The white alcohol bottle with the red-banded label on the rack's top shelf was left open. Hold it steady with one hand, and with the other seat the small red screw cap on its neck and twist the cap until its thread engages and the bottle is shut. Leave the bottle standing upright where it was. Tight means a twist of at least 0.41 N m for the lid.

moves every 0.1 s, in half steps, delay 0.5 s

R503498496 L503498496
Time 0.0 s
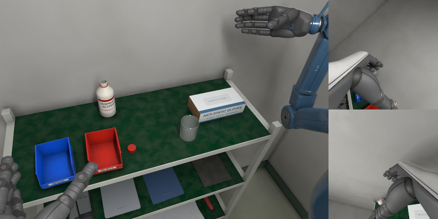C545 R584590453407501464465522591136t521485675i530648677m506649678r482650673l460647646e665695440 L450609314505502600600495495136t521515675i530352677m506351678r482350673l460353646e530701219

hold
Ri501500500m501500500r500485502l500497502
Ri503500500m502500500r501441491l502469509
Rm503500500r502417458l509424494
Ri502501500r503434425l510416453
Rr501474440l505452435
Rr501495474l502489452
Rr501500497l500501485
Ri501499500r501500494l501501494
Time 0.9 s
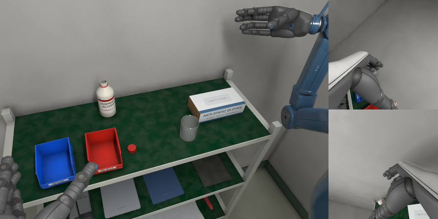C545 R584590453407501464465522591136t521485675i533648677m508649678r483584658l464604654e665695440 L450609314505502600600495495136t521515675i530352677m506351678r482350673l460353646e530701219

R492500490503500496500t500504501i501496501m500496500 L501498497t500497501i500503501m500504500r500504500l500503501
R479506482508498489500t500507501i500494500m500493500r500500496 L502500499t500493501i500507501m500507500r500507500l500505503
R457512469512496480500t500509501i500495499m500490500 L500500500t500490501i500510501m500510500r500510500l500506503
R441518455517496472500t500509500i500494498m500490500 L501500502498502501500t500490500i500510500m500510500r500510500l500506503
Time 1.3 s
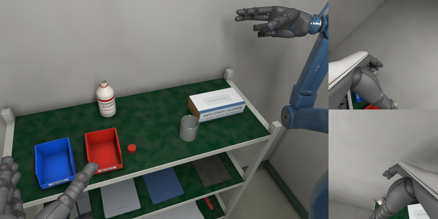C545 R584590453407502464465522591136t521484675i533648677m509649678r485556600l470555588e665695440 L450609314505502600600495495136t521515675i530352677m506351678r482350673l460353646e530701219

R427522447518496467500t500510500i500493499m500490500 L499500503t500490500i500509500m500510500r500510500l501506503
R419526442518496467500t500510500i500491500m500490500e523410565 L499500503t500495500i500504500m500505500r500505500l500503502
R419528442517496470500t500510500i500490500m500490500e513400564 L499502503t500495500i500504500m500505500r500505500l500503501
R420528444517494470500t500511500i500490500m500489500e507390565 L501502502498502501500i500501500m500501500r500504500
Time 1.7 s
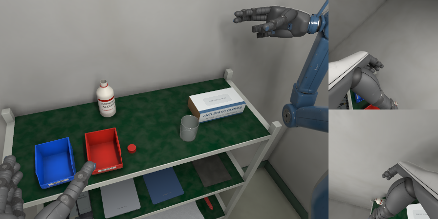C545 R579592450408510463465520592127t522492676i533638679m509642678r486557594l470556585e668691443 L450609315505502600600495495127t522508677i530360678m506359678r482358673l460358649e530701220

R431526449515496473500t500511500i500490500m500489500 L501500502t500499500i500499500m500501500r500501500
R448520460512498480500t500511500i500490500m500489500 Lt500499500i500502500m500502500r500501500
R461516467510498485500t500511500i500490500m500490500 L502498499t500491501i500504500
R465512469509496488500t500510500i500490500m500490500e500416530 L502498499t500499500i500499500m500501500
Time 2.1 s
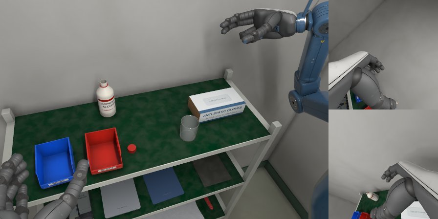C545 R563600439414535463467517593101t522505677i533627678m509628678r486557594l470556585e673674456 L449609316506503600600496494109t522499677i530368678m506368678r482367673l461367652e529701220

R464512472507496487500t500509500i500489500m500490500e502410529 Li500500499m500501500
R466514476507498487500t500507500i500495500m500495500e475434521 L502500499l500501501
R465514474508498489500t500502500i500496500m500496500 L502500499498500501500i500501500
R464514472508498489500t500502500 L500500500l499500500
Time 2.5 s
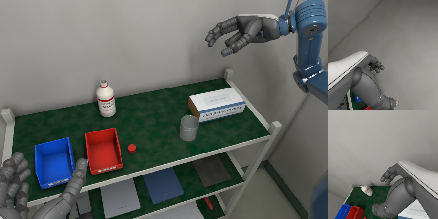C545 R551606431422552465467514593073t522519677i533614678m509614678r486557594l470556585e673653466 L449610317507504600600496493103t522494677i530371678m506370678r482370673l461368653e528701220

R461514471507498487500t500504499i500497499m500497499r500500499l500500499 L499500498500502500500
R455518468507498484500t500501500i501500500m501500500 L500500500500502500500l500499500
R442528457512496480500t500504500i500498500m500498500 L501500502l501500500
R429534446514496476500t500499501i500502501m500501501 L501498502
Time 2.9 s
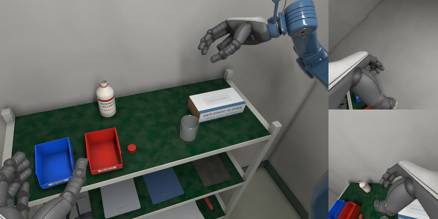C545 R544610426428561467467512594055t522528677i533604678m509605678r486557594l470556585e669640471 L450610317507505600600496493103t522495677i530371678m506371678r482370673l461368653e529700220

R418540440515496473500i500501500m500501500r500500501l500500501 L501500502498502501500
R415542438517496472500i500501500m500501500 L501500502
R416544439518496471500e373456470 L501500502
R421544441518496471500l501500500e398428477 L502500503
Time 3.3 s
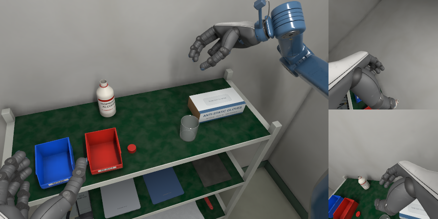C545 R534616420437571469466510593050t522531676i534602678m509602678r486557593l470556584e647640471 L449611318508505600600496492103t522496677i530371678m506371678r482370673l461368653e528700220

R423546444516496471500e411408476 L504498503498502501500
R423550444516494471500e410406466 L505498504
R423554449517494470500e409408457 L503498505
R426558450517494470500e412408449 L501502506e497500506
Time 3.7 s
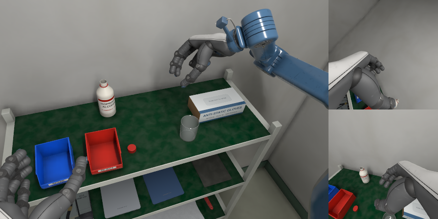C545 R517626409454586477465506593052t522530677i534603678m509603678r486557594l469556585e617635465 L448611319509506599600496492103t522496677i530371678m506371678r482370673l461368653e527700220

R430558452516494468500e414404440 L500500504498500501500e497498506
R436560455516496471500e419408433 L500500504
R443566459512496477500e431420433 L503500505498502501500
R450570464508496486500e442436436 L504500507
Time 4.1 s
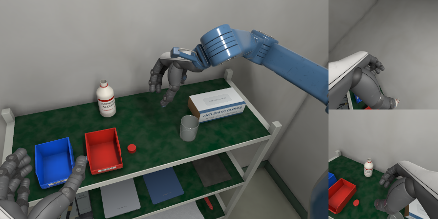C545 R501638398475596487462503593052t522530677i534603678m509603678r486557594l470556585e598616458 L449612320509507599600497491103t522496677i530371678m506371678r482370673l461368653e527699221

R464570472504498495500e458454450
R476564481e470486466 L506498506
R491554491e483512486 L507498508
R499540498
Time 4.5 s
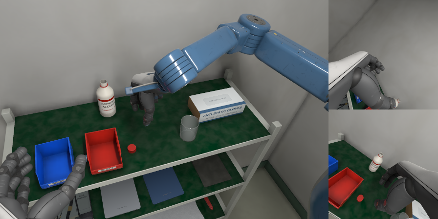C545 R488651389498600498460500591052t522530677i534603678m509603678r486557594l470556585e581596445 L448612321510508599599497490103t522496677i530371678m506371678r482370673l461368653e526699221

R503522501497500502500
hold
hold
hold
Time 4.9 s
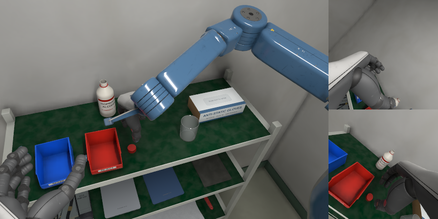C545 R482665385501600501459499591052t522530677i534603678m509603678r486557594l470556585e574591437 L448613322510508599599497490103t522496677i530371678m506371678r482370673l461368653e526699222

hold
L504496503
R506496503 L506494503
R508496502 L509494504
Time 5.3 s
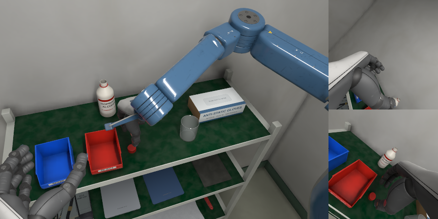C545 R481668385500600500459500591052t522530677i534603678m509603678r486557594l470556585e574593437 L448613323510508599599497490103t522496677i530371678m506371678r482370673l461368653e527699222

L508496502
hold
hold
R498520501t500503499i500499500m500499500
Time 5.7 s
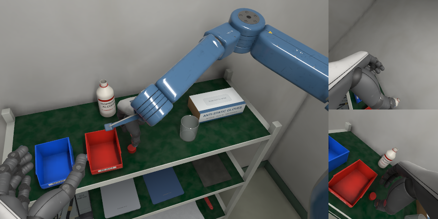C545 R482668385500600500459500591052t522530677i534603678m509603678r486557594l470556585e574593438 L448612322510508599599497490103t522496677i530371678m506371678r482370673l461368653e526699222

R497544502t500502499i500501500m500499500
R497564504t500507499i500498500m500497499r500500498l500500499
R499564503t499500500i500499500m500499500r500500499l500499500
R501556502t500499500
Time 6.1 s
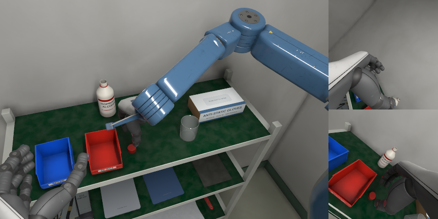C545 R482668385500600500459500591052t522530677i534603678m509603678r486557594l470556585e574593438 L448612322510508599599497490103t522496677i530371678m506371678r482370673l461368653e526699222

R503542501t501508498i499496499m500495499r500501498l500500498
R504530500t500500501i500499500m500499500r500500501l500501500
R504522500t500501500i500499500m500499500r500500501
R504510500t500507499i500496500m500496499r500500498l501501498
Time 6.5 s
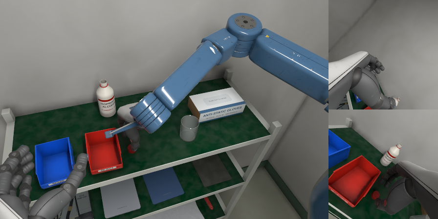C545 R481679385501600500459500591045t522535676i534602678m509601677r486557593l470555584e573599437 L448612322510508599599497490103t522496677i530371678m506371678r482370673l461368653e526699222

Rt500498500i500499500m500500501r500500501l501500500
Rm500502501r500500501
hold
Rt500499501i500500501m500498500
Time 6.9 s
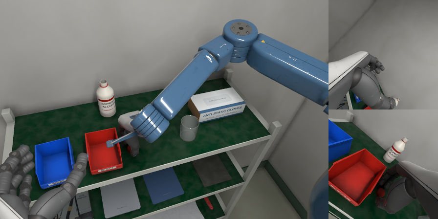C545 R481687385500600500459500591043t522535676i533600678m509599677r486557594l469556584e572603437 L448612322510508599599497490103t522496677i530371678m506371678r482370673l461368653e526699222

Rt500503500i500497500m500495500
Rt500504500i500495500
Rt500504500i500495500m500495500
Rt500504500i500496500m500495500
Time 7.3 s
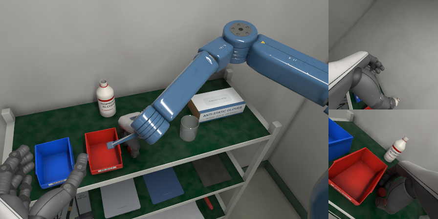C545 R481687385500600500459500591042t522535676i533599678m509599678r486557594l470556584e572603437 L448612322510508599599497490103t522496677i530371678m506371678r482370673l461368653e526699222

Rt500504500i500495500m500495500
Rt500504500i500495500m500495500
Rt500504500i500495500m500495500
Rt499500500i500495500m501500500
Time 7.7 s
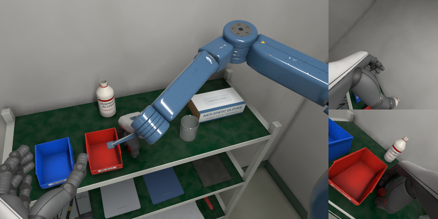C545 R481687385500600500459500591035t522538676i533594678m509593678r486557594l470556584e572603437 L448612322510508599599497490103t522496677i530371678m506371678r482370673l461368653e526699222

Ri500495500m500501500
R504498503i500495500 L503498505498502501500
R504478503t500508498i500498499m499495498 L498506524495504503500
R505450502t502520495i499494497m500491496r500500496l500500497 L491516549490508503500
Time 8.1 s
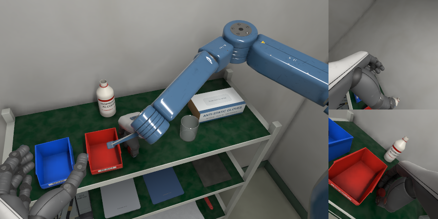C545 R481687385500600500459500591027t522540677i533588678m509588678r486557594l470556584e572603437 L448612322510508599599497490103t522496677i530371678m506371678r482370673l461368653e526699222

R506418506t503525493i498491496m500489496l501500496 L485524575487512505500
R509400511t502521494r500500496 L482532590485514506500
R510394517t502523493i498489496m499488495r500500496l501501496 L482536599485512506500
R513394523500498500500t503526492i498488496m499487495r500500496 L485538600485512506500
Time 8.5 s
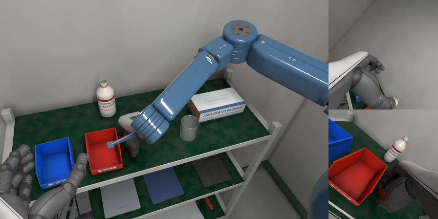C545 R481686385500600500459500591025t521540677i534584678m509588678r486557594l470556584e572602437 L448613324512510599599498489103t522496677i530371678m506371678r482370673l461368653e525698222

R514394529500492500500t503529491i498487496m499486494r500501496l500501497 L485538600485510506500
R517396534500486500500r500501496l500501497 L485538600485510506500
R519400542500482500500i497487495r499501496l500501497 L487538599485510506500
R523406549500478500500i497486495r499501496l500501497 L489538600485510506500
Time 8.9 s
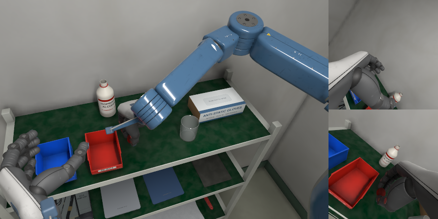C545 R481667387500600500459500591022t522542676i534584678m509587678r486557588l470556580e575592439 L444621341521520596598500479103t522496677i530371678m506371678r482370673l461368653e519694229

R525412557500474500500 L489540600485510506500
R526418563500470500500r500502498l500501498 L489542600485510506500
R526430568500466500500 L492542601485510506500
R529442569500464500500 L494542600484510509500
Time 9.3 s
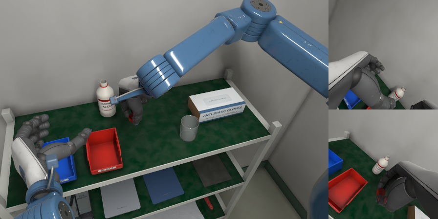C545 R484646394500600500451500587021t522543676i534585678m509587678r486558583l470558575e584582444 L440630361528531591595501470103t522496677i530371678m506371678r482370673l461368653e513688240

R529460569500464500500r499502499 L497544598484510509500
R526472563498464501500 L500544598483512507500
R525490557498464501500 L505546598483512507500e476442564
R521500550499466503500 L508546592482512508500e476438559
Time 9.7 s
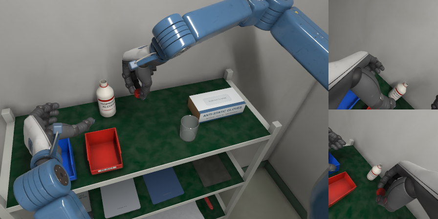C545 R488630407500600501434500575021t522543676i534584678m508587678r486559580l469559573e600577453 L438640382535541584592501461103t522496677i530371678m506371678r482370673l461368653e508682253

R517510539501470502500 L511544577486508508500e489456559
R512514525500474500500 L515538563491504505500
R509516511500480500500 L515530544
R504512503498480501500 L515522526
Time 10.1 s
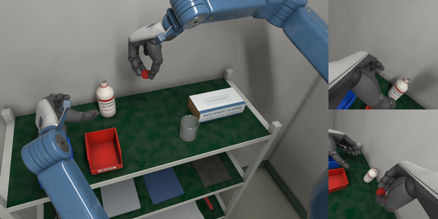C545 R494624420501600500416500554021t522543676i534584678m508587678r485561579l469559572e615581462 L438650402542552574587501451103t522496677i530371678m506371678r482370673l461368653e504672267

R502506495500462500500 L510510510
R502500495500440500500
R503498496501442502500 L503498496
R502498499499468503500e502514503
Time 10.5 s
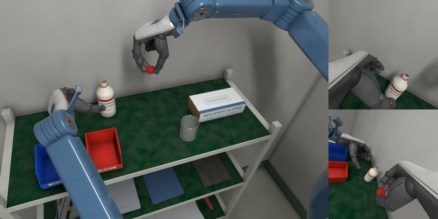C545 R496627428500600500407500537021t522543676i534584678m508587678r485561579l469559572e624586467 L440660416544559568584499446103t522496677i530371678m506371678r482370673l461368653e504667276

hold
hold
L502496495
hold
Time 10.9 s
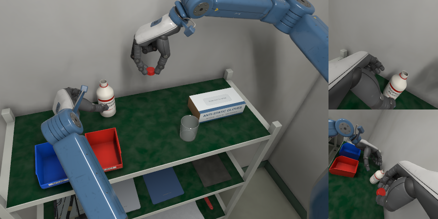C545 R496628427500600501400500503021t522543676i534584678m508587678r485561579l469559572e627591469 L441661418543559568585500447103t522496677i530371678m506371678r482370673l461368653e505668277

hold
R502498495 L501496493
R501498490 L500496491
hold
